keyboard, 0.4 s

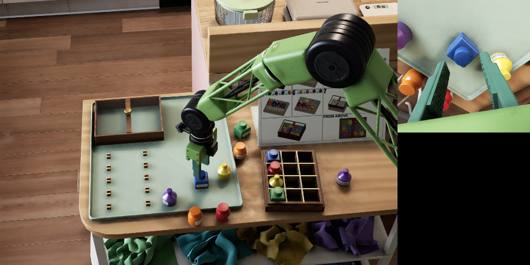R 9 1364 1151, 0 100 0, 45 0 89, 45. Base. Camera 1436, 0 72 69, 100 0 0

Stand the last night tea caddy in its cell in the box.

> a1 f17 s1
